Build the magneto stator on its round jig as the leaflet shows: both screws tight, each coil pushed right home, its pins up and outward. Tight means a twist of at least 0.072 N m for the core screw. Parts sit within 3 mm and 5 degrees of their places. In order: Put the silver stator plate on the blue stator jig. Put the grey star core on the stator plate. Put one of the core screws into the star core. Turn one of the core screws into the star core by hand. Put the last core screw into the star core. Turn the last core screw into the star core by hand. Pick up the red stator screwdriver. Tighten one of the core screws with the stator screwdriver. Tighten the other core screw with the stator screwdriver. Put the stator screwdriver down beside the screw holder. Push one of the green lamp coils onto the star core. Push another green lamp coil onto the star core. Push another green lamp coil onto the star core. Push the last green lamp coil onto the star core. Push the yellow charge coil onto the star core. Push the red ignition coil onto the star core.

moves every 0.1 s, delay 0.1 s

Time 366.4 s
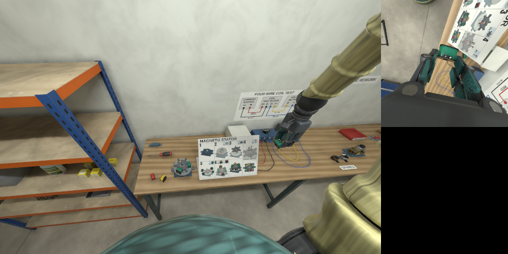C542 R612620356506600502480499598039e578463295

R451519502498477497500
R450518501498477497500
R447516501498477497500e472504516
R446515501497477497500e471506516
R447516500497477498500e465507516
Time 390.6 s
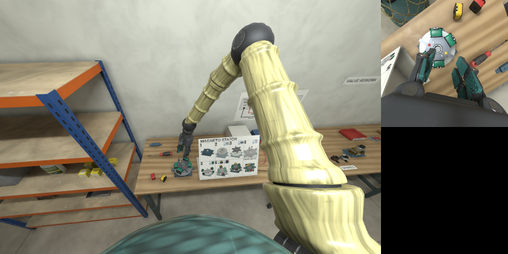C542 R483680383479597486435497576049e544521360

R466496460502535503500
R466502460501535505500
R467506461501535506503
R472518466500534507500
R477531472499533509500
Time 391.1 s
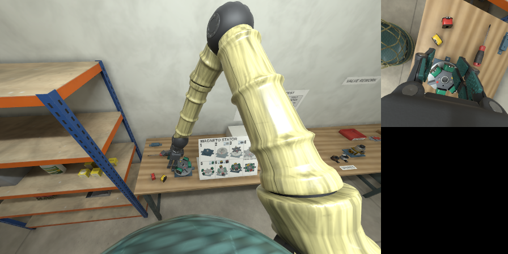C542 R465680362469595506496492600052e523511351

R481540479498532510500e510556532
R485542484498529511500e518566534
R489534488499522509500e521559529
R493522491499514506500e518543519
R496510496500507503500e512523510
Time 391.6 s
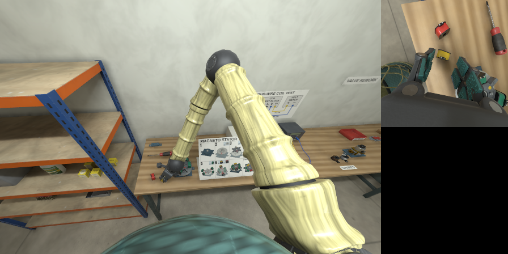C542 R457699352461590522547499588052e526538364

Re505508503
hold
hold
R500504500500499501500
R499509500
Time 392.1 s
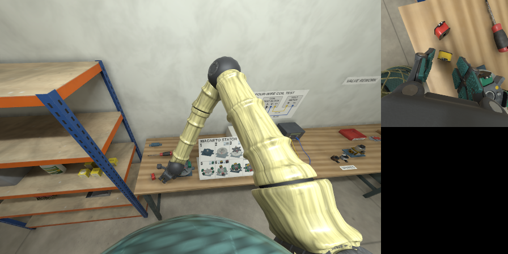C542 R456700352460589523550500586052e529543366

R499515500e498514504
R499519501e496519504
R499521500e498520505
R500520500
R500515499
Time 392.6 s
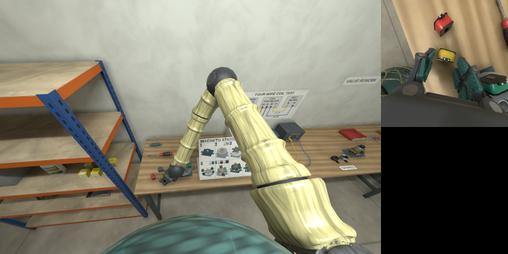C542 R456710352460589523550500587052e529552369

R500509500
R500503500
hold
hold
R499500500500500500460
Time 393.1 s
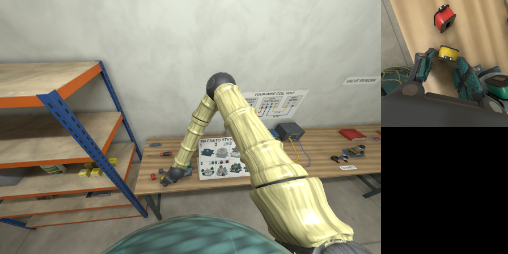C542 R456714352460589523550500587052e529557370

R499500500500500500460
R500500500500500500460
R500500499500500500461
hold
hold
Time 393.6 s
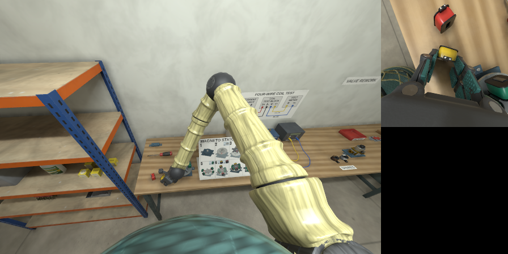C542 R456714352460589523550500587039e528558370

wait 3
R500494500
R500487501
R500477503500497498500
R501470505501493496500
R503469513502484492500e471445477
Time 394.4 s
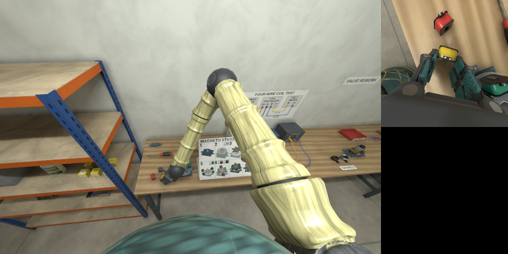C542 R456708352460589523548499588039e528551368

R504473522503474488500e453440467
R505477530504466485500e448446463
R506479533503460483500
R507480535501457484500
R507481536500456486500
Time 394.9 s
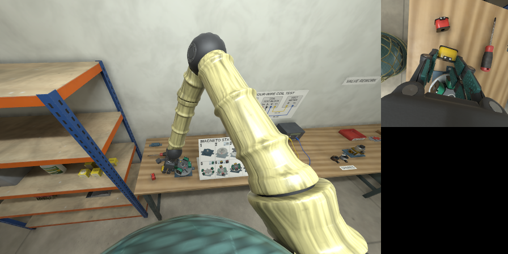C542 R458695364472595510497489599039e508524353

R507488536498456488500
R507496535497456489500
R507504537495456491500
R507510537492457493500
R507513536490457496500
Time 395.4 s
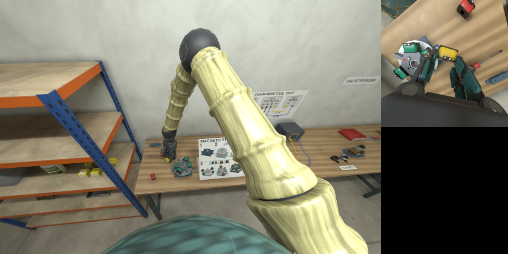C542 R462690384494599490423501563039e506525353

R507513534489457497500e522547526
R507515527488457499500
R505517518486458500500
R504519506484460502500
R504519498484463503500
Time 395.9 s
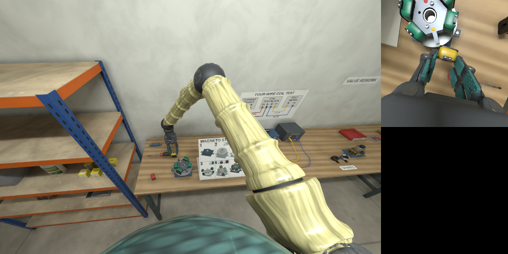C542 R466698400514595471402510486039e515551365

R503515495488473503500
R502509496492483502500
R500503497496492501500
hold
hold
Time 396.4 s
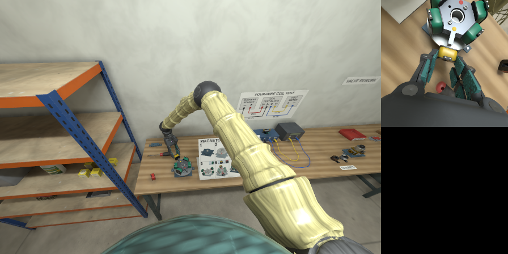C542 R467705398525589462417499444039e516565368

hold
hold
R501500498
R503500496
R504499494
R504499494
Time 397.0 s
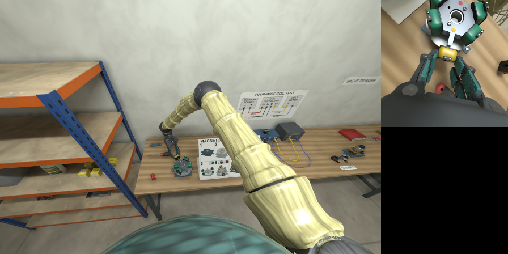C542 R468705398525589462417500444039e516564368

R503499495
R502500496
R501500497
hold
hold
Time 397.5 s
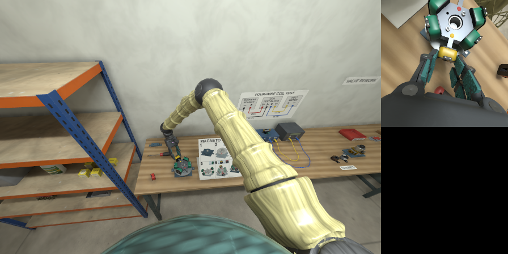C542 R470704395525589462417500444039e517563368

hold
R501500498e503501501
R503500496e505499501
R505499493e505496501
R506499490
R506500490
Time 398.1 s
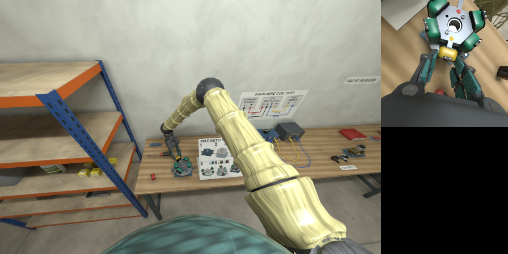C542 R471704393525589462417499444039e518562368

R505500492
R503499495
R502500496
hold
hold
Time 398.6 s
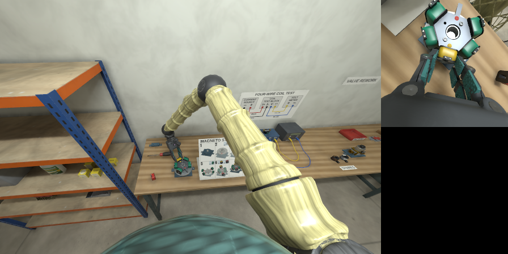C542 R473704390525589463417500444039e520559368

R500500497
R500500499499500500510
R500500499499500500507
hold
hold
R499500500
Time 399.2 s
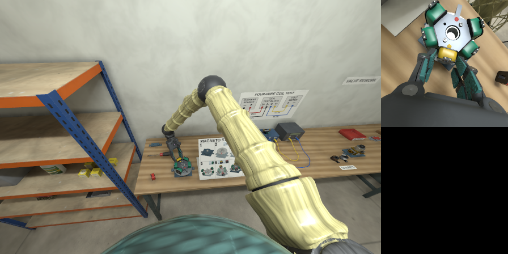C542 R473704391525589462417499444046e520560368

hold
hold
hold
R500493500
R499486500
R496475499500498502500
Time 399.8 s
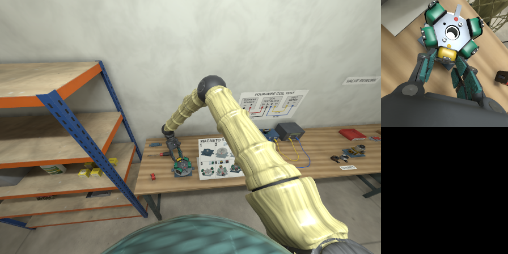C542 R473704390525589462417499444046e520559368

R492468496500495505500
R482469488499488512500e520476499
R472476479498480520503e527482501
R465481472499474526500e529487502
R460484468501470529500e532495504
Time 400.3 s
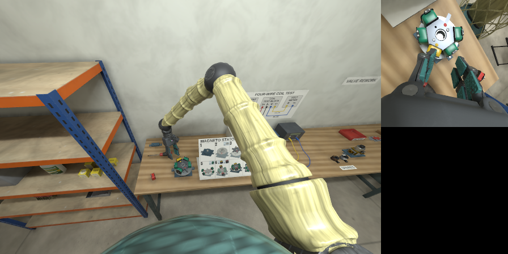C542 R465689386515592465430485430049e527547367

R458493466503468530500
R459502467505468530503
R460514468508468530500
R461521469510468529500
R462525470512469527500e508538508
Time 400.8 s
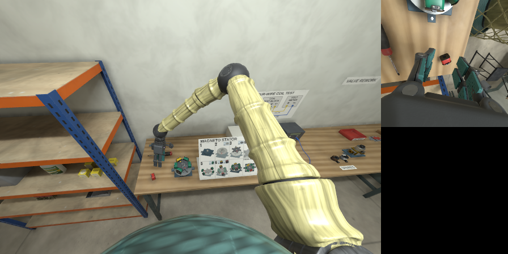C542 R443687369483595473495471404052e540551370

R465524472513473525500
R474518478510480519500
R484511486507487512503
R493506494504494506500
R498503497
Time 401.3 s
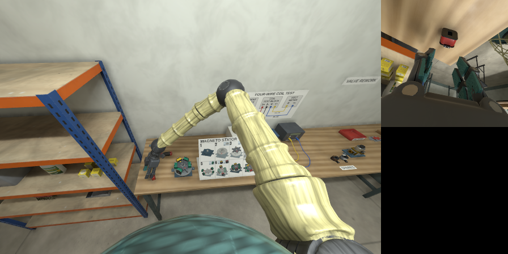C542 R427697356459588478543498410052e540566372

R500501499500500501500
R500500500
hold
hold
hold
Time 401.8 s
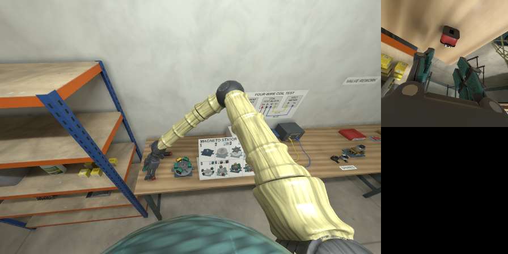C542 R427698356457588478545500410055e540566373

R500504500
R499508501500501500497
R499515502
R499519502501501500500
R499522501
R499520500500501500500
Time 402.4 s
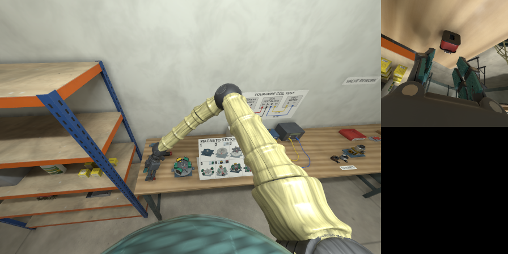C542 R427704356457588479543500410052e538570373

R500515500
R501509500
hold
R499501500
R499500500
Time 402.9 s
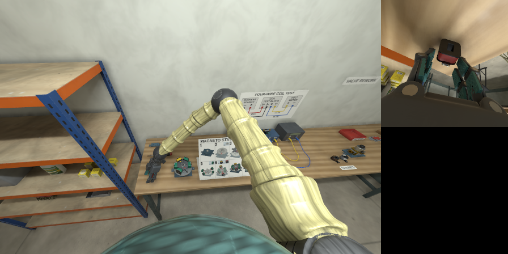C542 R427711356456588479543500410052e536575373

R500500500500500500460
R500499500500500500460
R500499500500500500460
R500500499500500500490
R500500499500500500490
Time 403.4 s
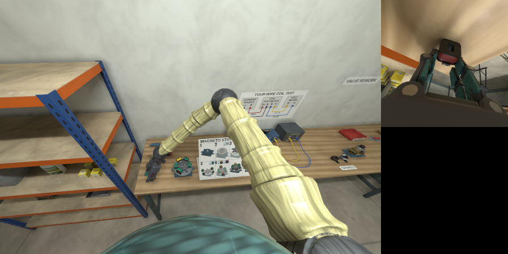C542 R426711356456588479543500410039e536575373

R500500500500500500490
hold
hold
hold
hold
R499493500e502496500
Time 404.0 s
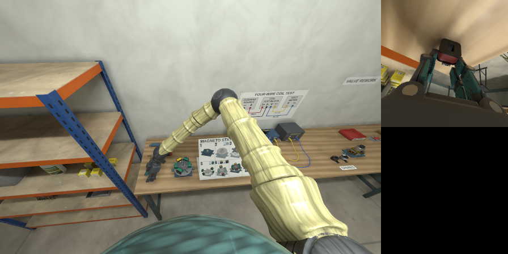C542 R427711356456588479543500410039e536575373

R500485500e504490500
R503474499501498499500e509482500
R507465499502495498500e513475499
R515458499503488497500e521472499
R524457497505481496500e529475499
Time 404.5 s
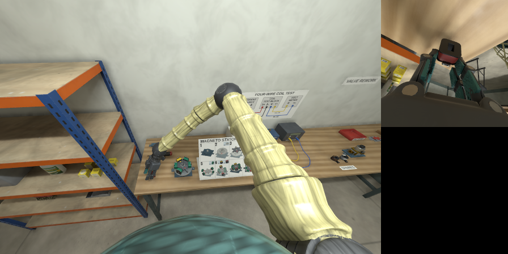C542 R428700356458588480545501411039e539567372

R533459498505476496500e534477498
R539466496505473495500e537484498
R546476496504472495500e538491498
R551488496503472495500
R555496495501471495500
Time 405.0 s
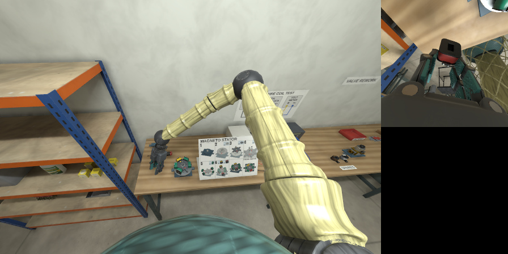C542 R449681355477594474582504443039e561555371

R557499495500471496500e535500496
R558501495499471496500e535504496
R558503495498471496500e532503495
R555510495497471497500e526506496
R550518496496471497500e519512498
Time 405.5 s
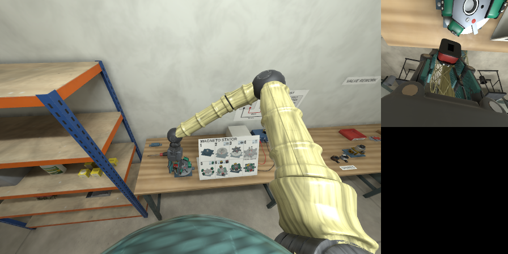C542 R477680352497595468599499488039e576555369

R543527497494471497500e507519502
R536535498493472497500e500525504
R522536501493473498500e489528506
R511532503493475498500
R502522504494482499500
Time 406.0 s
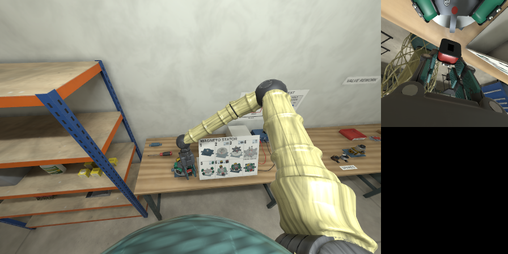C542 R498695351518591462592498539039e579566370

R499514503496489499500
R499506501498494500500
R500502500
R500500500
hold
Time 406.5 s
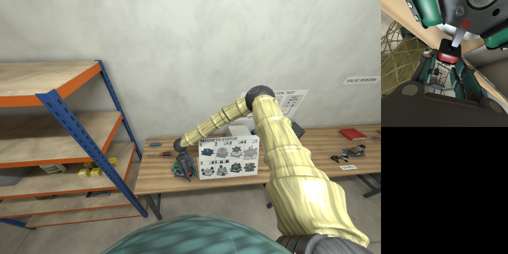C542 R498702353527588461582500557039e573571372

hold
hold
R499499501
R498499502
R497499504
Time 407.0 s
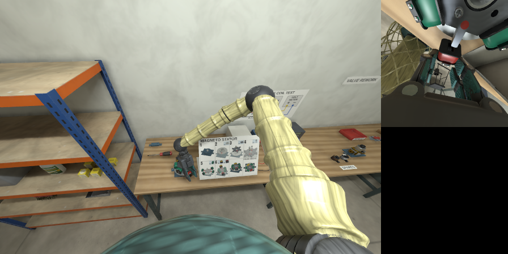C542 R498701353527588461582500557039e573571372

R497499505
R496499505
R496499505
R497499504
R498499503500500500500
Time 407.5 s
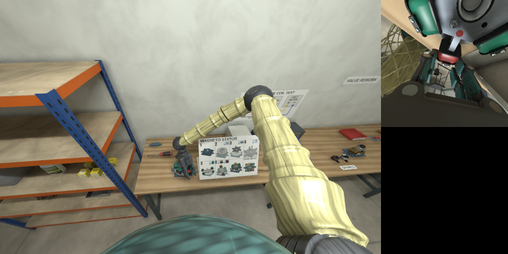C542 R497701356527588461582500557039e571571372

hold
hold
hold
R498500501
R497500503
R495499506
